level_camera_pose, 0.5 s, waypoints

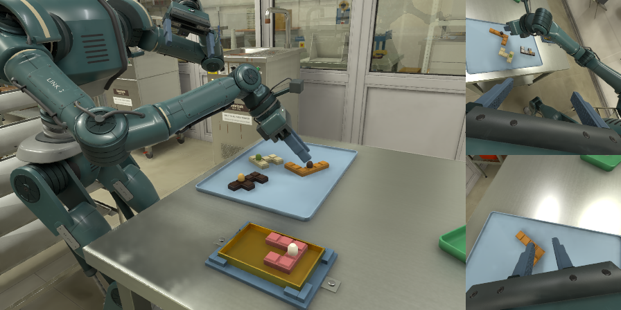R 144 298 697, 62 78 -9, -13 -1 -99, 34. L -116 78 929, 8 68 -73, -84 -34 -42, 110. Base. Camera 366, -2 39 92, 100 5 0
R536574424562578491487499401034 L471520482508568427416466458110 B500500500

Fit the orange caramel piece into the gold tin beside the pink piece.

R537576433561578486479499402034
